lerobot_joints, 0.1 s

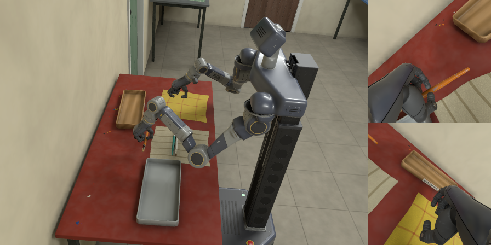R joints 84 47 -77 125 42 -88 22, 416 -289 123, 0 0 -100, 100 0 0, 21, tips 17 22 106, 17 72 108, 7 44 74, -10 40 66, -22 40 59. L joints -1 47 -29 76 12 -100 30, 553 59 77, -30 0 -96, -96 -2 30, 2, tips 18 -34 106, 18 -57 108, 6 -45 62, -10 -43 56, -22 -41 51. Torso joints 531. Base. Camera 401 1296 1135, -2 -80 -60, -100 -4 8
{"right_j1.pos": 84.1, "right_j2.pos": 47.2, "right_j3.pos": -76.7, "right_j4.pos": 124.8, "right_j5.pos": 41.9, "right_j6.pos": -87.7, "right_j7.pos": 21.6, "right_grip.pos": 22, "right_thumb_x.pos": 16.8, "right_thumb_y.pos": 21.9, "right_thumb_z.pos": 106.1, "right_index_x.pos": 16.6, "right_index_y.pos": 71.8, "right_index_z.pos": 107.9, "right_middle_x.pos": 6.6, "right_middle_y.pos": 44.0, "right_middle_z.pos": 74.0, "right_ring_x.pos": -9.7, "right_ring_y.pos": 40.1, "right_ring_z.pos": 65.6, "right_little_x.pos": -21.6, "right_little_y.pos": 39.6, "right_little_z.pos": 59.3, "left_j1.pos": -0.6, "left_j2.pos": 47.2, "left_j3.pos": -28.7, "left_j4.pos": 76.2, "left_j5.pos": 12.4, "left_j6.pos": -100.5, "left_j7.pos": 29.7, "left_grip.pos": 2, "left_thumb_x.pos": 18.3, "left_thumb_y.pos": -33.9, "left_thumb_z.pos": 106.1, "left_index_x.pos": 18.4, "left_index_y.pos": -57.0, "left_index_z.pos": 108.0, "left_middle_x.pos": 6.5, "left_middle_y.pos": -44.9, "left_middle_z.pos": 62.4, "left_ring_x.pos": -9.9, "left_ring_y.pos": -43.2, "left_ring_z.pos": 55.7, "left_little_x.pos": -21.7, "left_little_y.pos": -41.4, "left_little_z.pos": 51.0, "t1.pos": 531.1, "forward.pos": 0.0, "left.pos": 0.0, "turn_left.pos": 0.0}

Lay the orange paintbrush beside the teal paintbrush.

{"right_j1.pos": 85.4, "right_j2.pos": 46.9, "right_j3.pos": -76.8, "right_j4.pos": 125.6, "right_j5.pos": 42.3, "right_j6.pos": -87.8, "right_j7.pos": 21.1, "right_grip.pos": 22, "right_thumb_x.pos": 16.8, "right_thumb_y.pos": 21.8, "right_thumb_z.pos": 106.1, "right_index_x.pos": 16.5, "right_index_y.pos": 71.9, "right_index_z.pos": 107.8, "right_middle_x.pos": 6.6, "right_middle_y.pos": 44.0, "right_middle_z.pos": 74.1, "right_ring_x.pos": -9.7, "right_ring_y.pos": 40.1, "right_ring_z.pos": 65.3, "right_little_x.pos": -21.5, "right_little_y.pos": 39.6, "right_little_z.pos": 59.3, "left_j1.pos": -0.7, "left_j2.pos": 46.9, "left_j3.pos": -28.9, "left_j4.pos": 77.4, "left_j5.pos": 12.1, "left_j6.pos": -101.2, "left_j7.pos": 30.1, "left_grip.pos": 0, "left_thumb_x.pos": 18.5, "left_thumb_y.pos": -38.1, "left_thumb_z.pos": 103.7, "left_index_x.pos": 19.5, "left_index_y.pos": -51.2, "left_index_z.pos": 104.5, "left_middle_x.pos": 6.5, "left_middle_y.pos": -45.0, "left_middle_z.pos": 62.4, "left_ring_x.pos": -10.0, "left_ring_y.pos": -43.5, "left_ring_z.pos": 55.5, "left_little_x.pos": -21.3, "left_little_y.pos": -41.4, "left_little_z.pos": 51.0, "t1.pos": 531.0, "forward.pos": -19.6, "left.pos": -13.8, "turn_left.pos": 0.0}
